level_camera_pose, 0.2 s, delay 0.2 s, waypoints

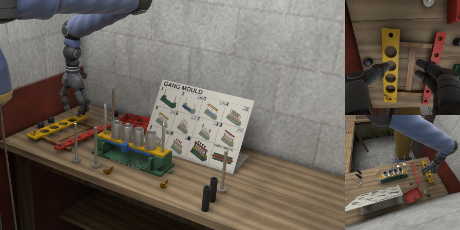R -400 763 1819, 0 100 0, 82 0 -57, 65, tips 0 -45 176, 15 43 178, -15 44 177. Base. Camera 860, 2 39 92, 100 -6 0
R400691705500600500582500443065t500500500i500500500m500500500 B500500500

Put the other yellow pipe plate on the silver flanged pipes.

R389695708500600501582500443066
